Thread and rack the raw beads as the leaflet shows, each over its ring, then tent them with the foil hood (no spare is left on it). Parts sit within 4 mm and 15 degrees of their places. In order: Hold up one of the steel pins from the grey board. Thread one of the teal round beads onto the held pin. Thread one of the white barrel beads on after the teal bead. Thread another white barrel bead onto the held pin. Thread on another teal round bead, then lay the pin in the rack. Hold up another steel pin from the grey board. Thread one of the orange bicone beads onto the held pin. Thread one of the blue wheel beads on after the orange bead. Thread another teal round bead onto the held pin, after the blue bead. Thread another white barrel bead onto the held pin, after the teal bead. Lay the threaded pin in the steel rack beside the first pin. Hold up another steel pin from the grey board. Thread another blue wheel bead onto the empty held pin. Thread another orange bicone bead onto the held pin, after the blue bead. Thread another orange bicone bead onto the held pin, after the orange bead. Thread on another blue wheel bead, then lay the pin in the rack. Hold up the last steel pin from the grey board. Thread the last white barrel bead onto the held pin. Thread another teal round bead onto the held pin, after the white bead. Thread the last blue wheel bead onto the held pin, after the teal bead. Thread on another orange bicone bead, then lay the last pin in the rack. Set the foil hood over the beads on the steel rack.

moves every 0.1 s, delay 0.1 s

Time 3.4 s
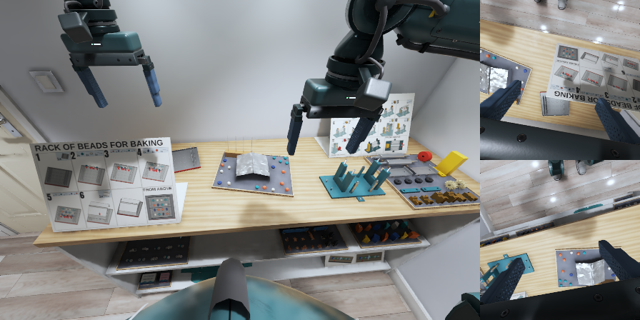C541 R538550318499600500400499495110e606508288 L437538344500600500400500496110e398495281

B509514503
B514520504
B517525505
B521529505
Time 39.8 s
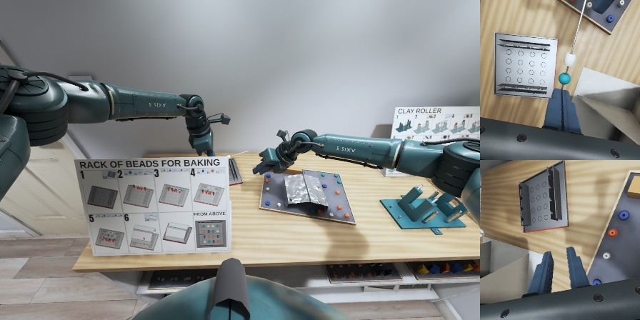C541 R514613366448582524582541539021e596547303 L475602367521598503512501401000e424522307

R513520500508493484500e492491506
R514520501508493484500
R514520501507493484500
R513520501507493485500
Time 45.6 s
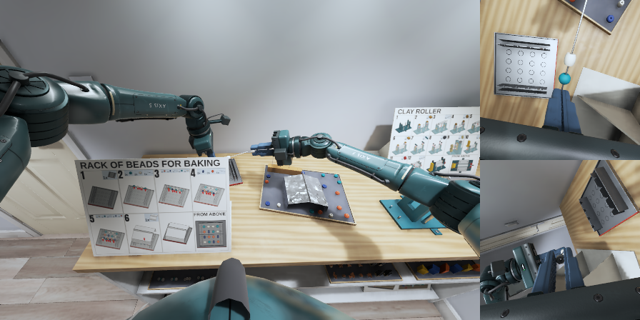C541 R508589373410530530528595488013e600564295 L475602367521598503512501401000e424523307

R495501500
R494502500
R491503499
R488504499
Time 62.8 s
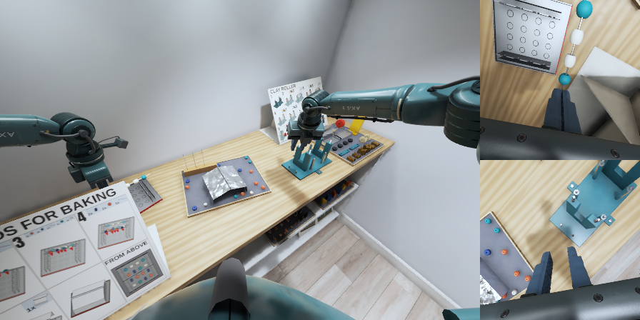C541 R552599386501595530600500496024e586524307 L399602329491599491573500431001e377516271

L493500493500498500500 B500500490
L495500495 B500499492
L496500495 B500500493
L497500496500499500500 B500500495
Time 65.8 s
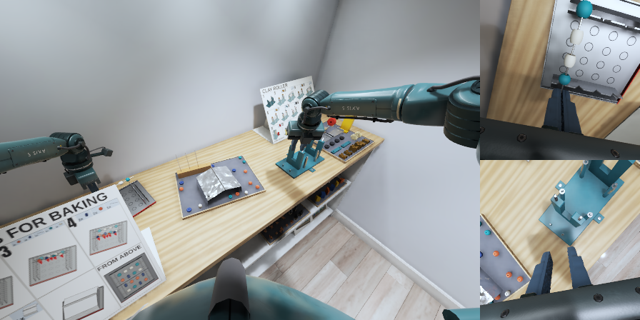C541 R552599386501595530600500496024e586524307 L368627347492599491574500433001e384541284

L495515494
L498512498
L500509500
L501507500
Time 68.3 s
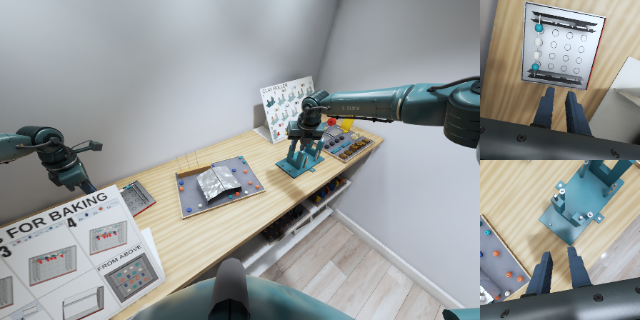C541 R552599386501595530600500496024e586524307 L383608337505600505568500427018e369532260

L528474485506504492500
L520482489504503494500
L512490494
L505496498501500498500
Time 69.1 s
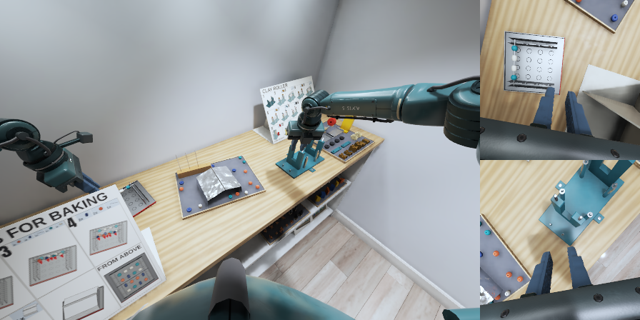C541 R552599386501595530600500496024e586524307 L394598331516598514564500423018e366532252

L502500502500501500500 B500500502
L503500503 B500500504
L504500504500501500500e502496506 B500500505
L505500505500502500500e503495509 B500500507
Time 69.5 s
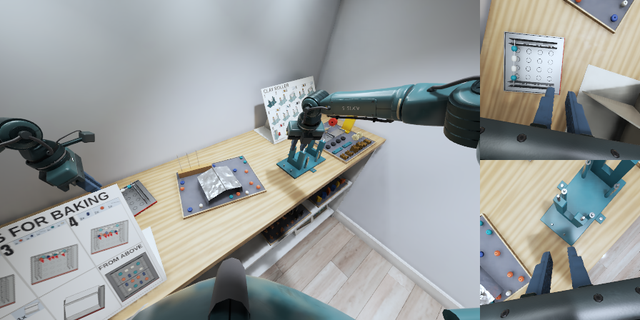C541 R552599386501595530600500496024e586524307 L395598332516598513563500423018e366532253

L506500507 B500500509
L508500508500502500500 B500500510
L509500508500502500500 B500500511
L510500509500503500500 B500500513
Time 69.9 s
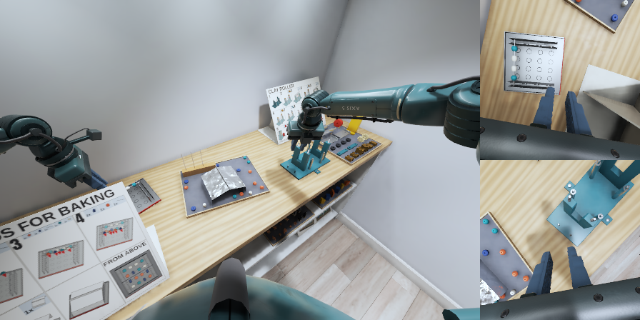C541 R552599386501595530600500496024e586524307 L398598335516598513561500421018e368530257

L512500510500503500500 B500500515
L513500511500503500500 B500500516
L513500511500503500500 B500500517
L515500512500504500500 B499500518
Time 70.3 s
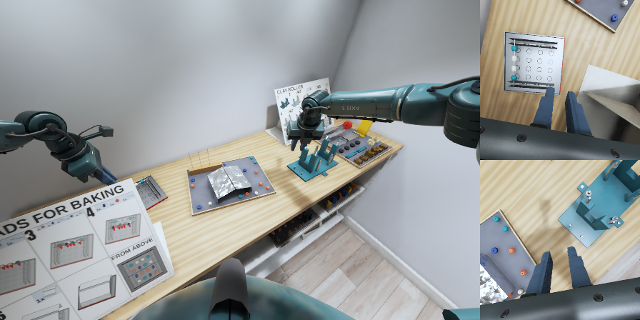C541 R552599386502595530600500496024e586524307 L404598340517598512557500418018e370529263

L516500513500504500500 B499500519
L517500513500504500500 B500500520
L518500513500504500500 B500500521
L519500514500504500500 B500500522
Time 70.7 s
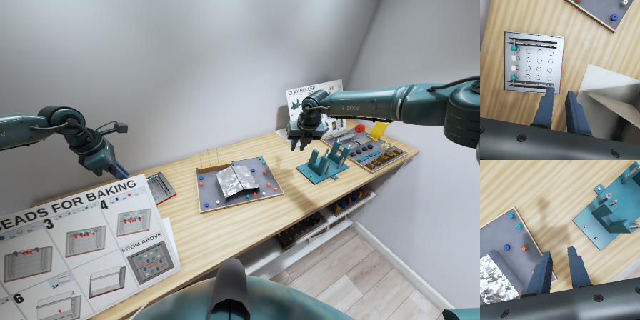C541 R552599386502595530600500496024e586524307 L411598345518598511552500415018e374528271

L519500514501505500500 B500500523
L520500513501505500500e513494518 B500500523
L521500513500505500500e514494518 B500500524
L522499514500505500500e515498519 B500500524
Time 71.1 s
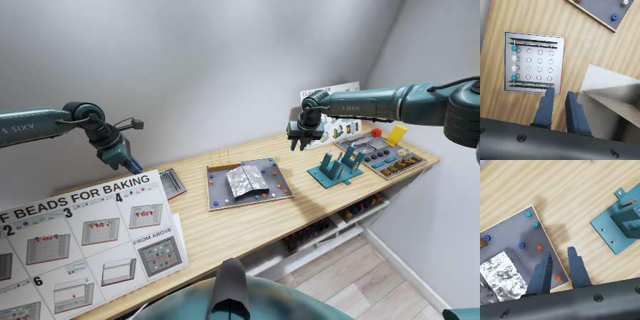C541 R552599386502595530600500496024e586524307 L419598351518598510546500411018e380527279

L522500513500505500500 B500500525
L523500513500505500500 B499500525
L523499513500505500500 B499500525
L524500512500505500500 B500500525
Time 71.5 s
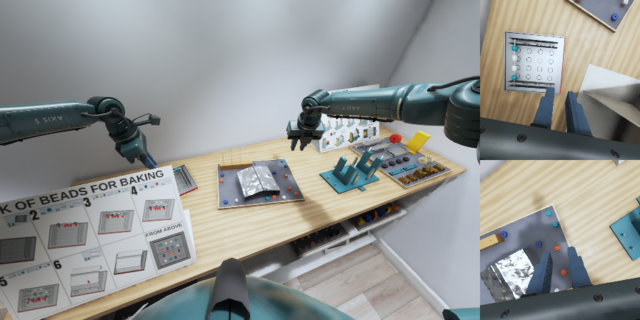C541 R552599386502595530600500496024e586524307 L429598357519598508539500408018e386527286

L524500512500505500500 B500500525
L524500512500504500500 B500500525
L523500511501504500500 B500500525
L523500510501505500500 B500500525
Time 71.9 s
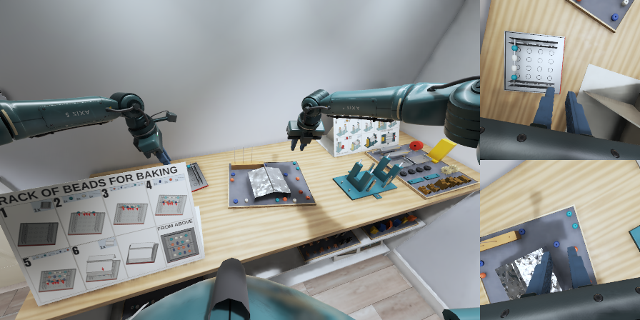C541 R552599386502595530600500496024e586524307 L439598362519598507533500406018e394527293

L523500510500505500500 B500500524
L523500509500505500500 B500500523
L523500508500505500500 B499500522
L522500507500504500500 B499500522
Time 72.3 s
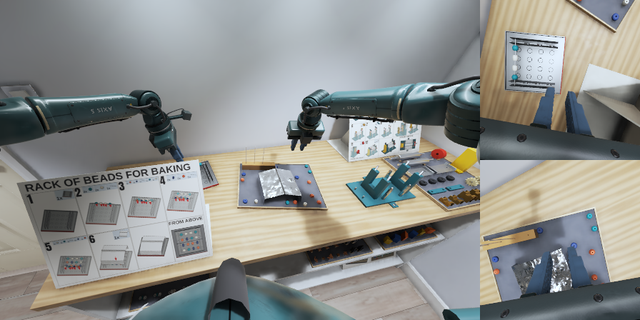C541 R552599386502595530600500496024e586524307 L449598366520598505526500403018e401529298

L521500507500504500500 B500500521
L520500507500504500500 B500499521
L519500506500504500500 B500499519
L519500505500503500500 B500500518
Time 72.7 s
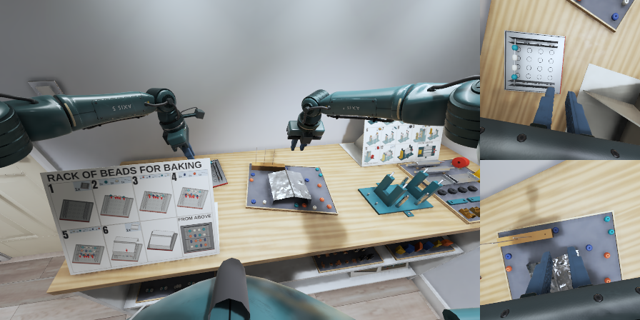C541 R552599386502595530600500496024e586524307 L458598368520598504520500402018e409530302

L518499504501503500500 B500500517
L515500504500503500500 B500500516
L514500504500503500500 B500500514
L514500503500503500500 B500500513
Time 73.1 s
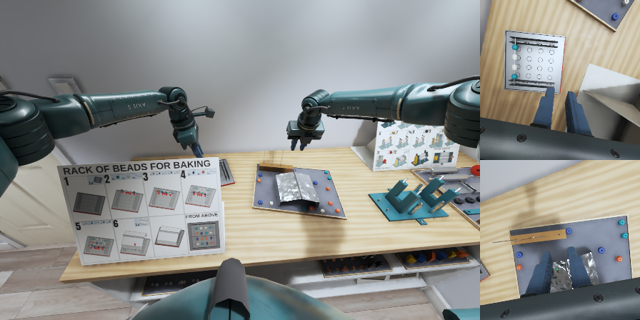C541 R552599386502595530600500496024e586524307 L465598370520598503516500401018e415531305

L512500503 B500500512
L510500502500502500500 B500500510
L508500502 B500500509
L507500501500502500500 B500500507
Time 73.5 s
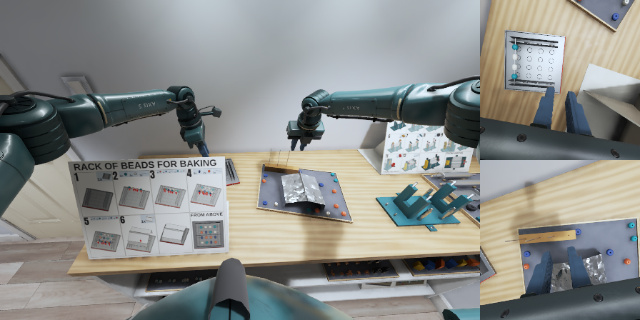C541 R552599386502595530600500496024e586524307 L469598371520598503513500401018e419531306

L506500501e506497501 B500500506
L504500501 B500500504
L502500501
hold
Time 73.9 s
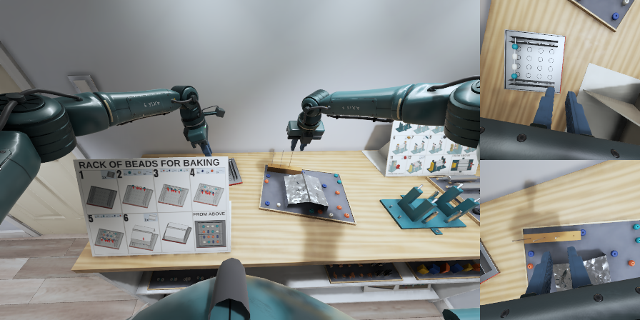C541 R552599386501595530600500496024e586524307 L471598371520598502512500401018e421531307

hold
hold
R500504504500500500492
R499510508
R498519512
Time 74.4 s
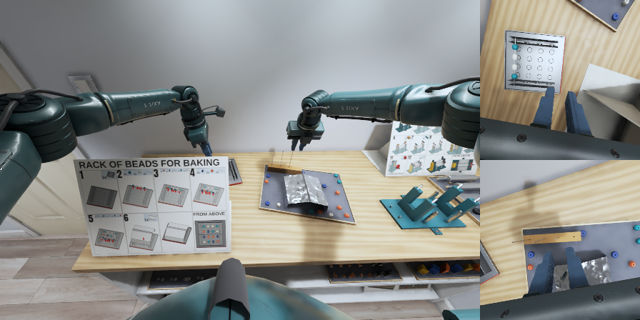C541 R552600388501595530600500496016e585525308 L471598372520598502512500401018e421531307

R498524513
R499521509
R500515504500500500500
R500508500
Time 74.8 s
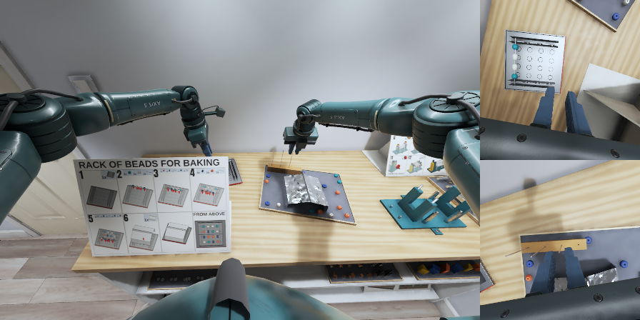C541 R552609391501596529600500496016e580532310 L471598371520598502512500401018e421531307

hold
hold
hold
R500500500500500500484
hold
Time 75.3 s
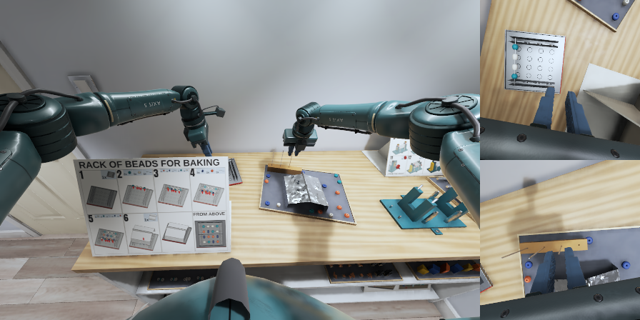C541 R552610391501596529600500496016e580533310 L471598372520598502512500401018e421531307

hold
hold
hold
hold
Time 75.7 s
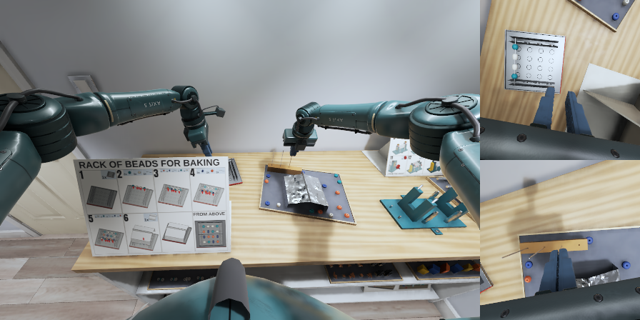C541 R552610391501596529600500496001e580533310 L471598372520598502512500401018e421531307

R501499500501500500500
R502498498503500501500
R502495498503500501500
R501491498
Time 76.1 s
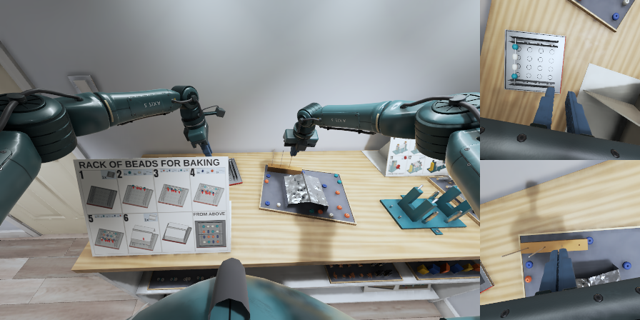C541 R552609391500595532600501496001e583531309 L471598372520598502512500401018e421531307

R500491499
hold
hold
hold
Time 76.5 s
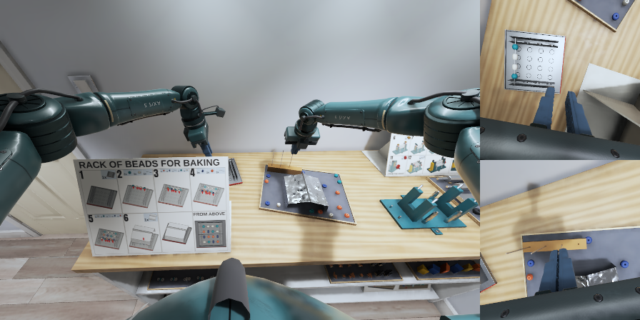C541 R552607390500595532600501496001e584530309 L471598372520598502512500401018e421531307

R500494500
R500486500
R500478500
R499475500500500501500
R493475498500500505500
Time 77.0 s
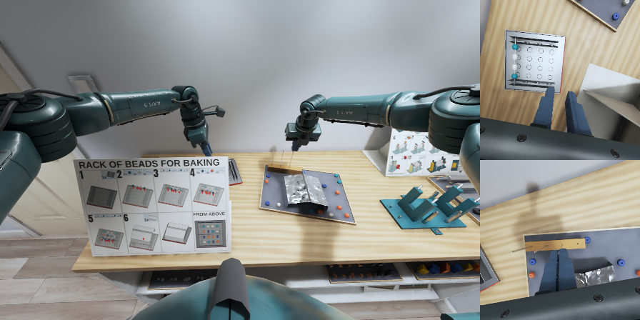C541 R552600391500595532600501496001e585526308 L471598372520598502512500401018e421531307

R486479494499500510500
R480486492498500515500
R477492491497500517500
R476495491497500518500
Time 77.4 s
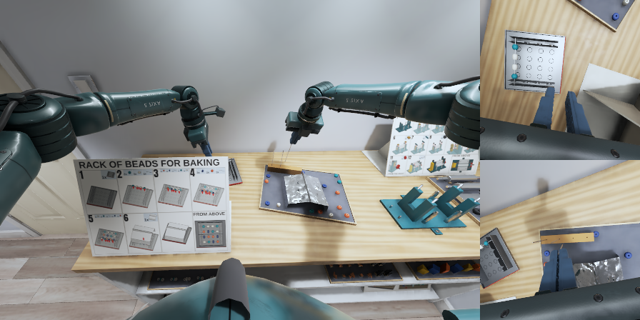C541 R546592388484594531598518496001e589525306 L471598372520598502512500401018e421531307

R475496490498500519500
R476496490498500519500
R476497490498499518500
R476499490498499518500
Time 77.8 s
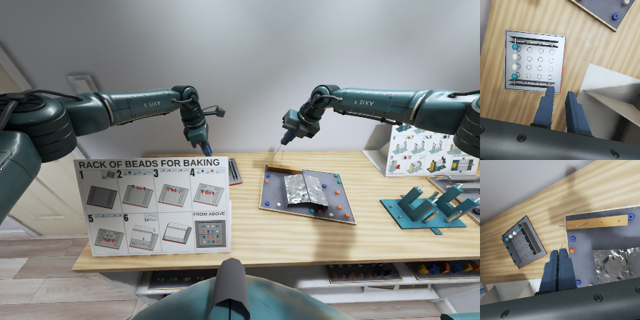C541 R535590384460587528590543495001e594530304 L471598372520598502512500401018e421531307

R475501490497500518500
R477502490497500518500
R476502489498499518500
R476502489498500518500
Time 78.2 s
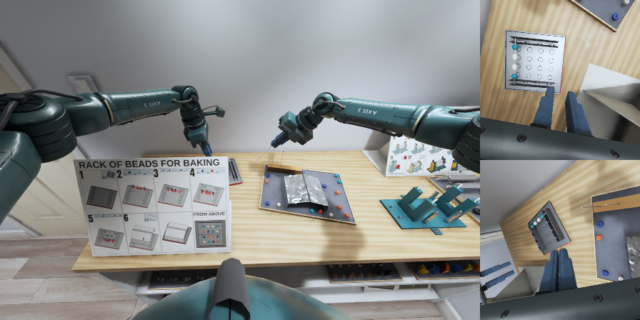C541 R525590379438575524576565494001e598538302 L471598372520598502512500401018e421531307

R476502490498500518500
R476502490498500519500
R477502490498500519500
R477501489498499518500
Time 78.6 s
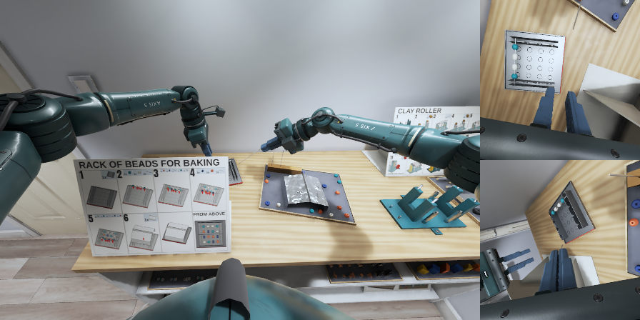C541 R515591375420556522556583491001e599548300 L471598372520598502512500401018e421531307

R477501489498499518500
R477501490497500518500
R478502492497500517500
R483501495498500513500
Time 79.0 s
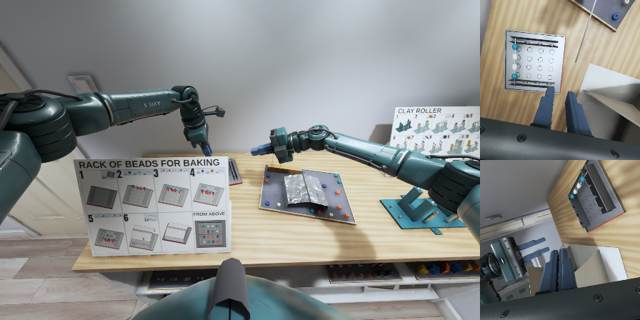C541 R506591371408535520533594488001e597560298 L471598372520598502512500401018e421531307

R489501497499500509500
R495500499
hold
hold
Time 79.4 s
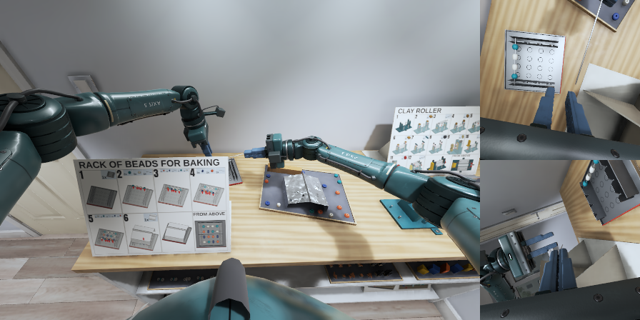C541 R502592370405524519522597487001e596565298 L471598372520598502512500401018e421531307

hold
L506501493
L511502487
R500500500 L510504488
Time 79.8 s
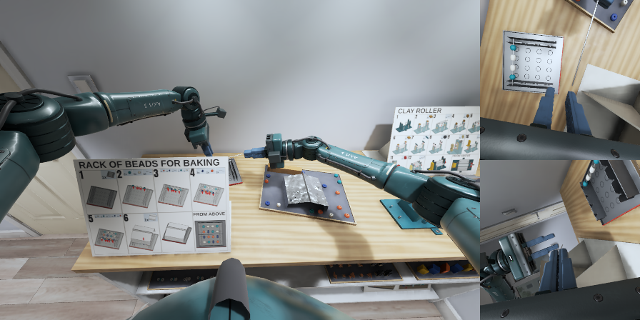C541 R502591370405525519522597487001e596565298 L473598369520598502512500401018e420530307

L507506492
L504507496
L502507499
L501504500
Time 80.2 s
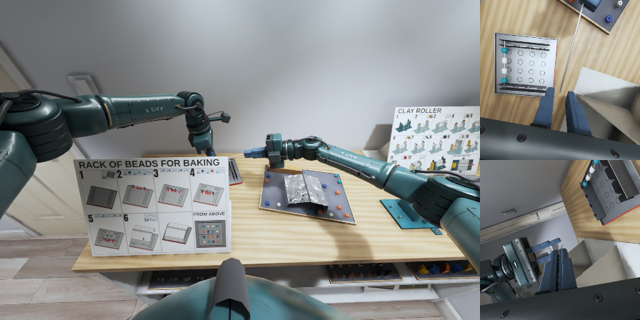C541 R502592370405525519522597487001e596565298 L475601367520598502512500401018e420531307

hold
hold
L500500500500501500482
hold
hold
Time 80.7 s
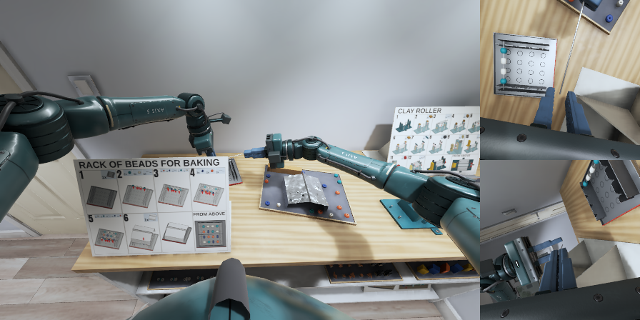C541 R502592370405525519522597487001e596565298 L475601367520598502511500401009e420531307

hold
hold
hold
R500500500500500500523
hold
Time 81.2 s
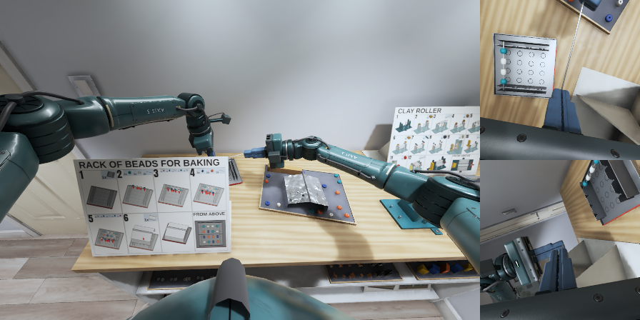C541 R502592370405525519522597487001e596565298 L475601367520598502511500401001e420531307

hold
hold
hold
hold
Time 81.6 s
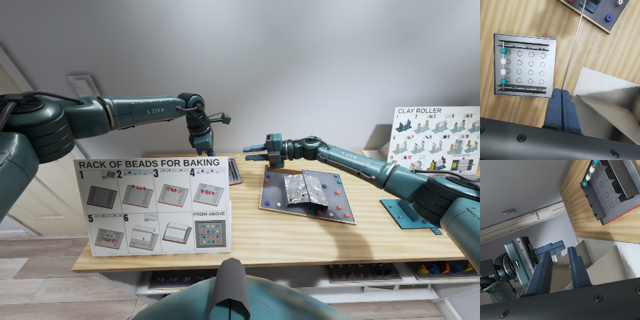C541 R502592370405525519522597487024e596565298 L476601367520598502511500401001e420531307

R504499499
R512497497501499500500e509494496
R517496494503497497500
R516495491507494493500
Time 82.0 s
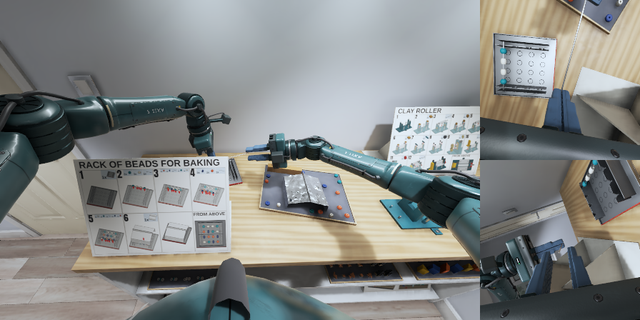C541 R506591369405526518524596489024e599562297 L476601367520598502511500401001e420531307

R513497490510491490500
R512501493511490489500
R510506497510489489500
R508511502510490488500
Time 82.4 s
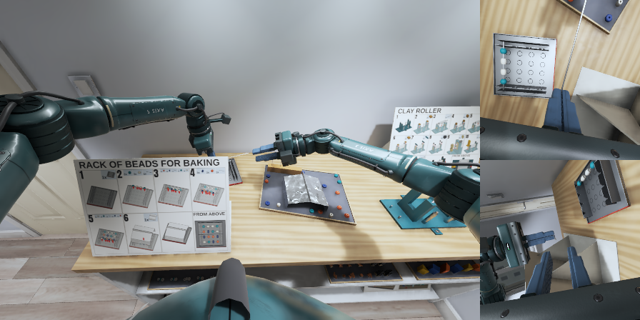C541 R511591366408538510539592508024e601557297 L476601367520598502511500401001e420531307

R506514504511490488500
R505516505511490489500
R506517506511490489500
R505517506511490488500
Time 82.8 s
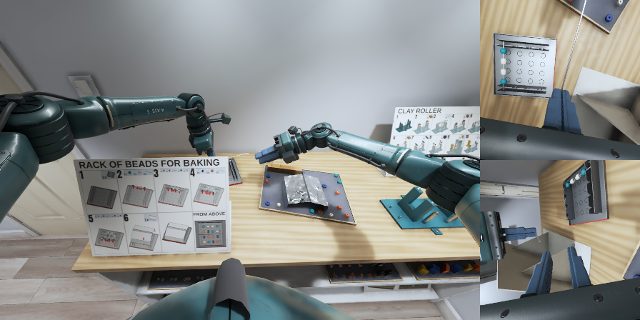C541 R513597368414552505551581529024e597556300 L476601367520598502511500401001e420531307

R506516505511490488500
R505516505510490489500
R506517506510490489500
R505517506511490488500
